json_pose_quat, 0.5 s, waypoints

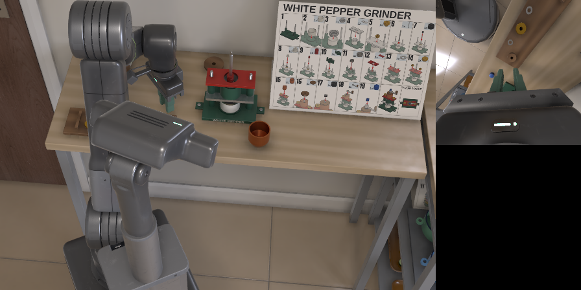R 391 -236 115, 0 0 -100, 99 15 0, 21. Base. Camera -630 86 1372, 54 -25 -80, -41 -91 1
{"arm": {"position": [0.391, -0.236, 0.115], "rotation": [0.002, 0.651, 0.759, -0.001], "gripper": 0.021}, "base": [0.000, 0.000, 0.000]}

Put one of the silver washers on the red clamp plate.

{"arm": {"position": [0.394, -0.182, 0.043], "rotation": [0.000, 0.603, 0.798, 0.001]}}
